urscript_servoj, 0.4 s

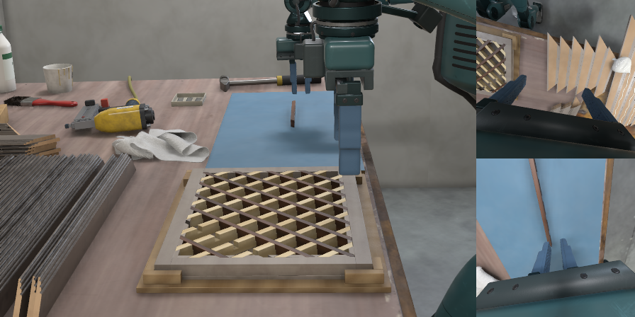R joints 68 88 -73 77 -89 85 76, 372 -611 96, 0 1 -100, -100 -6 0, 20. L joints 1 96 22 114 106 -108 27, 328 420 266, 0 -1 -100, 1 100 -1, 110. Torso joints 364. Base. Camera 379 1240 516, 8 -95 -30, -100 -7 -4
servoj([1.1933, 1.5295, -1.2795, 1.3487, -1.5605, 1.4870, 1.3303]) # right
rq_move(208) # right
servoj([0.0216, 1.6731, 0.3794, 1.9946, 1.8461, -1.8816, 0.4791]) # left
rq_move(0) # left
set_torso([0.364])
set_base([0.000, 0.000, 0.0000])

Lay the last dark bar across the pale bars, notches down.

servoj([1.1829, 1.4742, -1.2599, 1.0820, -1.5717, 1.4833, 1.1905]) # right
